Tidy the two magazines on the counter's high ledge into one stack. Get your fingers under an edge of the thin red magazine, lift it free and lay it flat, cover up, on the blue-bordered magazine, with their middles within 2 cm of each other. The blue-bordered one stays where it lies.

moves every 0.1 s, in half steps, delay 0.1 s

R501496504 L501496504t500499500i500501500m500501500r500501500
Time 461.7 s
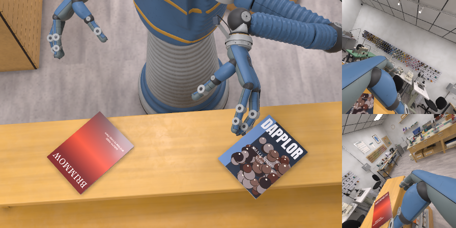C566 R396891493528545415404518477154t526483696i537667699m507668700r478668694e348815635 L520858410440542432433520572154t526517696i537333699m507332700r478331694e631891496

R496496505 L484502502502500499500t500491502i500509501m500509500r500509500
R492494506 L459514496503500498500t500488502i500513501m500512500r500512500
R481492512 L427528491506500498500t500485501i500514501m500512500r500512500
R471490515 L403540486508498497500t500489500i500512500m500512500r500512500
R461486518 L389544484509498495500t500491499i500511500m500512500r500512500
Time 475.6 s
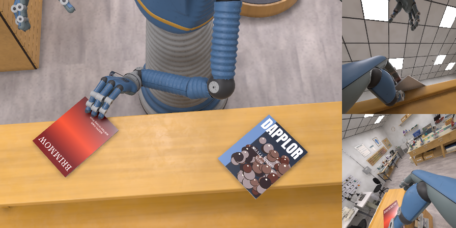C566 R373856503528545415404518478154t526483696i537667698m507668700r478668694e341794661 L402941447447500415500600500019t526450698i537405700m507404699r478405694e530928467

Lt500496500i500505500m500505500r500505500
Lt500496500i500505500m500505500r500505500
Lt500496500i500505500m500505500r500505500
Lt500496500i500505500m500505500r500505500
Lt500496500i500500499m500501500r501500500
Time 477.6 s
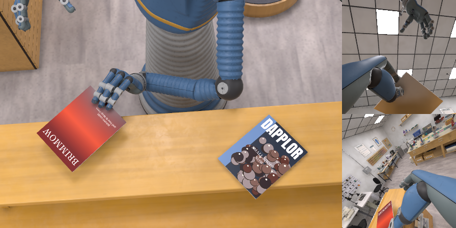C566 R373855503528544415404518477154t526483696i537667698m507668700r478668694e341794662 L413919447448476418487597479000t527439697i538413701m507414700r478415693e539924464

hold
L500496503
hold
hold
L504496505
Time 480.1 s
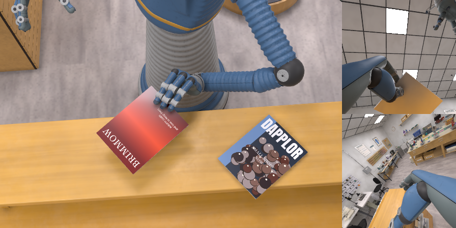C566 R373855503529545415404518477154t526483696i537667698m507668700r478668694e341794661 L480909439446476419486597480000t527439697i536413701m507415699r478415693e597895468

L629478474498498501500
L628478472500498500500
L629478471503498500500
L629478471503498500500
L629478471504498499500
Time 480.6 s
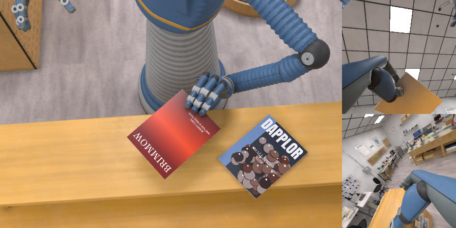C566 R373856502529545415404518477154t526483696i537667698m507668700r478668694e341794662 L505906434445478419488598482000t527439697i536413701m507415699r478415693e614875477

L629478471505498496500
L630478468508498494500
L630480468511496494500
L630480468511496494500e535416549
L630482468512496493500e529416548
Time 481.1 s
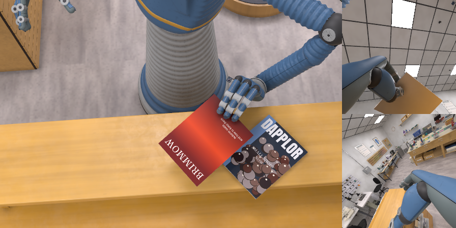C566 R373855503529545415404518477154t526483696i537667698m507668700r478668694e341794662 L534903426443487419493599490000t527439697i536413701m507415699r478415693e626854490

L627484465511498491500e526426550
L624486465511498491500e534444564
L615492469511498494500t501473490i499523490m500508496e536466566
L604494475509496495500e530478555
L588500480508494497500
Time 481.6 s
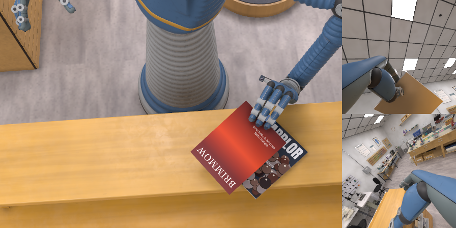C566 R373855503529545415404518477154t526483696i537667698m507668700r478668694e341794662 L561902418441500419500600500000t527439697i536413701m507415699r478415693e633840503

L575506485506494495500
L560512489506496495500
L550518497505496496500
L538522506506496495500
L527526515506496495500
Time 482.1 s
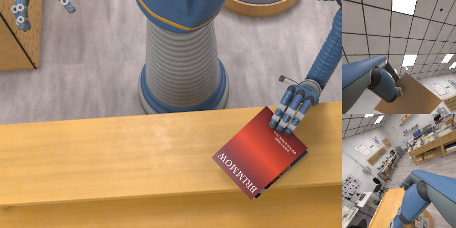C566 R373856502529545415404518477154t526483696i537667698m507668700r478668694e341794662 L577906415443508419504600506000t527439697i536413700m507415699r478415693e634838506

L516528518508498494500
L511530521509498495500
L509530518511500494500
L509532518510500493500
L511534517510500493500
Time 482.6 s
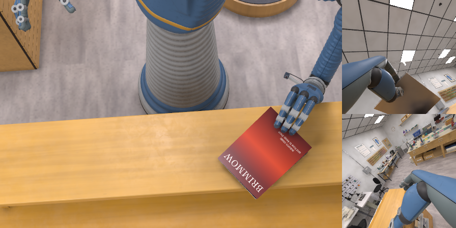C566 R373856503528545415404518478154t526483696i537667698m507668700r478668694e341794662 L580914419444516419509599514000t526440697i536414700m507415699r478415693e634838506

L509534515510500493500
L508534514512500493500
L507534515511500491500
L505534514514500489500e493494490
L504532512516500488500
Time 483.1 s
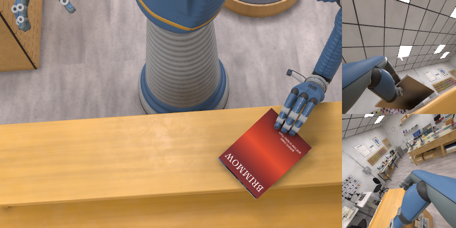C566 R373856503528545415404518478154t526483696i537667698m507668700r478668694e341794662 L582922421445525421514597521000t526441697i536415700m507415699r478415693e634838505

L505530509522500486500
L503528508525500483500i500519492m501507497r500502500
L502524506527500482500
L500518507525500483500
L500510507
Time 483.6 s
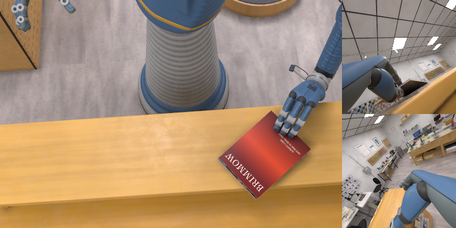C566 R373855503528545415404518478154t526483696i537667698m507668700r478668694e341794662 L583931422449545426526589537002t526444698i536416699m507415699r478416694e633830507

L500506507511500494500
hold
hold
L500502503512500493500t502476492i500513495m500506498
L500498503514500492500t501492498i500505498m500502499r500501500
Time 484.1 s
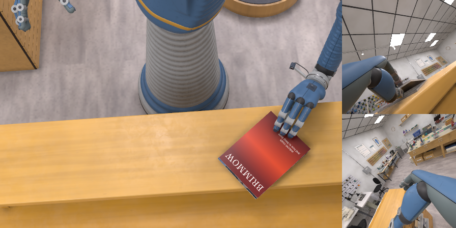C566 R373856503528545415404518478154t526483696i537667698m507668700r478668694e341794661 L583931422450546427527589538003t526444698i536416699m507414699r478416694e633829508

L498494501515500491500t500501500i500499500m500499500r500499500
L498492501518500491500t500502500i500498500m500498500r500498500
L497492500517500489500t500503500i500497500m500497500r500496500
L498490501517500489500t500504500i500497500m500496500r500496500
L501490504519502488500t500508500i500488500m500490500r500484501
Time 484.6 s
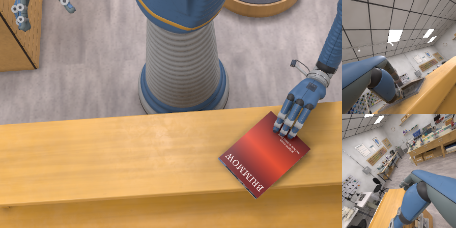C566 R373856502528545415404518478154t526483696i537667698m507668700r478668694e341794661 L582931422453556432532583546010t526447698i536411700m507410699r478411694e631821512

L502488506523502485500t501508499i501485500m500488500r500487500
L506490511530500480500t501508500i501489500m500492500r500492499
L505492516531500478500i501498500m500499500r500500499e457414513
L510494523525500480500t500506501i500503500r500501500
L514494525516500488500t500507501
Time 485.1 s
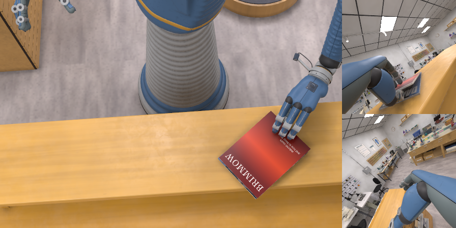C566 R373856503528545415404518478154t526483696i537667698m507668700r478668694e341794661 L583930423461573444541568561025t527450697i537399700m507400699r478400693e624804516

L518496527
L522492531t499514501i500493500m500493500r500493500
L525478536497500502500t500517500i500485500m500485500r500487500
L527462542494502505500t500519500i500478500m500478500r500478500
L526442543492502506500t500523499i500479500m500481500r500484500
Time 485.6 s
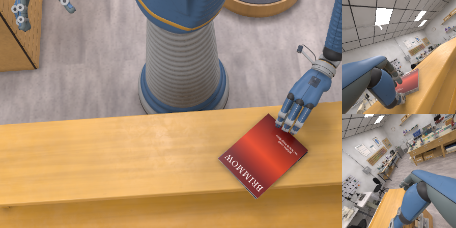C566 R374855502528545415404518477154t526483696i537667698m507668700r478668694e341794662 L588929430464577447543564563051t526467698i537390700m507390699r478390694e623799520

L523426543494502505500t500510500m500486500r500485500
L522408539494500505500t500502500e473446541
L521400537495500504500t500496501
L519400531495502504500
L517412525495502504500
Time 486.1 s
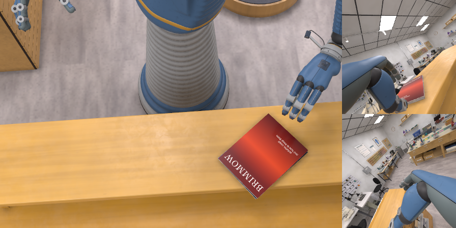C566 R373856503528545415404518478154t526483696i537667698m507668700r478668694e341794662 L594909438462572443541569560080t526479698i537373700m507372699r478371694e617788531

L509440515
hold
hold
hold
hold
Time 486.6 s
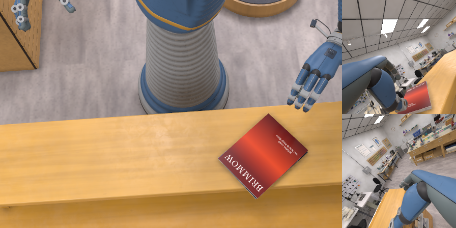C566 R373856503528545415404518478154t526483696i537667698m507668700r478668694e341794661 L595902440460571442541570559080t526478698i537373700m507372699r478371694e615784534

hold
hold
L498494507
L498494507
L496496505
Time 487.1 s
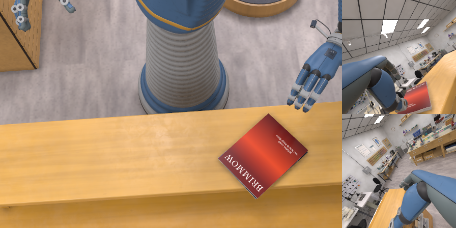C566 R373855503528545415404518478154t526483696i537667698m507668700r478668694e341794662 L595901440460571442540570558080t526478698i537373700m507372699r478371694e615784534

hold
hold
hold
hold
hold
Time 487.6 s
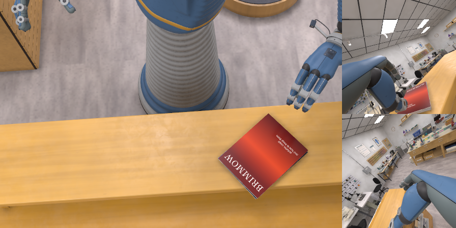C566 R373856502528545415404518478154t526483696i537667698m507668700r478668694e341794661 L595902440460571442540570558080t526478698i537373700m507372699r478371694e614784534

hold
hold
hold
hold
hold
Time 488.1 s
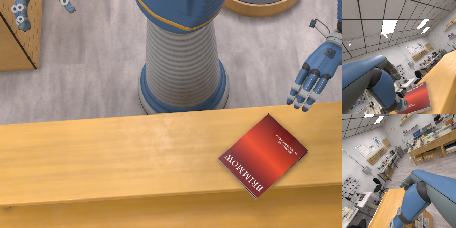C566 R373856503528545415404518478154t526483696i537667698m507668700r478668694e341794661 L595901440460571442540570558080t526478698i537373700m507372699r478371694e614784534

done
